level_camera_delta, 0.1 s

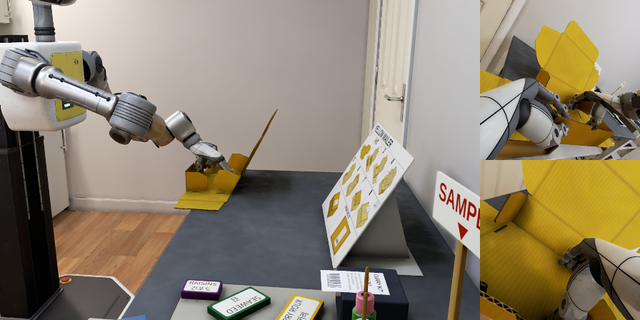R -96 498 1574, 1 100 -1, 98 -1 -20, 92, tips 10 -2 134, 25 104 136, 6 107 134, -11 107 131. L -144 458 1718, -18 25 -95, -98 -1 19, 1, tips 17 -43 132, 29 -60 134, 6 -60 133, -11 -61 131. Base. Camera 1275, 0 26 97, 100 1 0

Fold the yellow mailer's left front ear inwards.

R499506500501500501499t499500500i500501500m501499501r500500500 L500503497500501500499t497467483i493516492m500507496r500500500 B500500500
